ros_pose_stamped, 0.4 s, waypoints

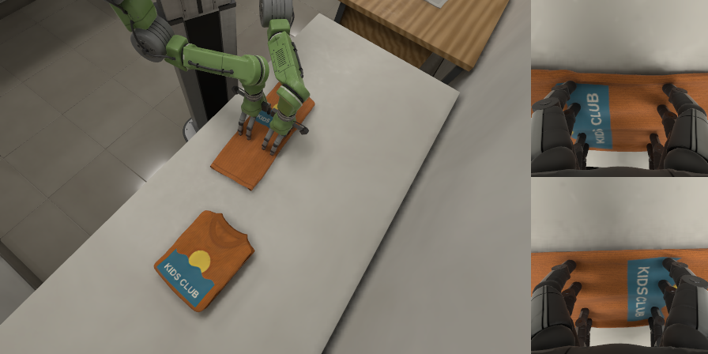R 317 19 820, 5 5 -100, -47 88 2, 122, tips 19 -69 147, 18 69 146, -18 69 147, -18 -69 146. L 411 67 818, -5 -2 -100, 45 -89 -1, 122, tips 19 69 147, 18 -69 147, -18 -69 147, -18 69 147. Base. Camera 776 -266 1622, -28 24 -93, 49 87 8
right_pose: {position: {x: 0.3165, y: 0.0188, z: 0.8203}, orientation: {x: -0.240, y: 0.970, z: 0.017, w: 0.030}}
right_gripper: {position: 0.1223}
right_thumb: {thumb_x: 0.0189, thumb_y: -0.0692, thumb_z: 0.1466}
right_index: {index_x: 0.0184, index_y: 0.0690, index_z: 0.1464}
right_middle: {middle_x: -0.0184, middle_y: 0.0687, middle_z: 0.1469}
right_ring: {ring_x: -0.0184, ring_y: -0.0687, ring_z: 0.1464}
left_pose: {position: {x: 0.4108, y: 0.0667, z: 0.8179}, orientation: {x: 0.972, y: 0.234, z: -0.029, w: 0.002}}
left_gripper: {position: 0.1222}
left_thumb: {thumb_x: 0.0185, thumb_y: 0.0688, thumb_z: 0.1465}
left_index: {index_x: 0.0184, index_y: -0.0694, index_z: 0.1468}
left_middle: {middle_x: -0.0184, middle_y: -0.0690, middle_z: 0.1470}
left_ring: {ring_x: -0.0184, ring_y: 0.0687, ring_z: 0.1470}
base: {forward: 0.0000, left: 0.0000, turn_left: 0.000}

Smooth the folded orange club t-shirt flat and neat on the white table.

right_pose: {position: {x: 0.3164, y: 0.0189, z: 0.8173}, orientation: {x: -0.239, y: 0.970, z: 0.017, w: 0.030}}
right_gripper: {position: 0.1220}
right_thumb: {thumb_x: 0.0179, thumb_y: -0.0693, thumb_z: 0.1466}
right_index: {index_x: 0.0184, index_y: 0.0686, index_z: 0.1463}
right_middle: {middle_x: -0.0184, middle_y: 0.0690, middle_z: 0.1461}
right_ring: {ring_x: -0.0184, ring_y: -0.0690, ring_z: 0.1463}
left_pose: {position: {x: 0.4093, y: 0.0665, z: 0.8132}, orientation: {x: 0.972, y: 0.233, z: -0.030, w: 0.002}}
left_gripper: {position: 0.1216}
left_thumb: {thumb_x: 0.0185, thumb_y: 0.0694, thumb_z: 0.1468}
left_index: {index_x: 0.0184, index_y: -0.0679, index_z: 0.1470}
left_middle: {middle_x: -0.0184, middle_y: -0.0692, middle_z: 0.1459}
left_ring: {ring_x: -0.0184, ring_y: 0.0687, ring_z: 0.1460}
